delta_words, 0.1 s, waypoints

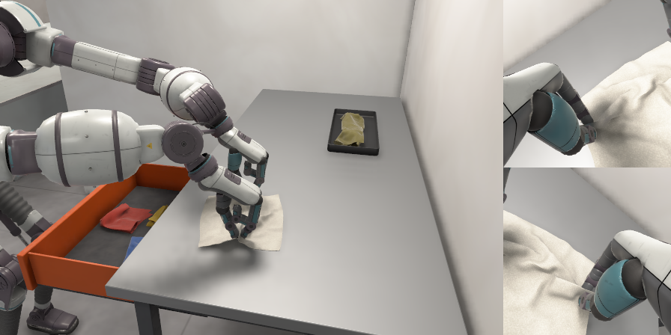R -29 539 769, -2 100 0, 100 2 -9, 0, tips 22 49 152, 25 69 153, 9 56 79. L -10 538 963, -2 100 0, -99 -2 11, 0, tips 22 -48 152, 25 -68 153, 9 -56 78. Base. Camera 1435, 0 44 90, 100 0 0

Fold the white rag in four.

R left 1 up 8 tipaway 0t503519492i503483494m500500500 L up 7 near 1 tipaway 0t502482493i503517493m500500500 B501500500
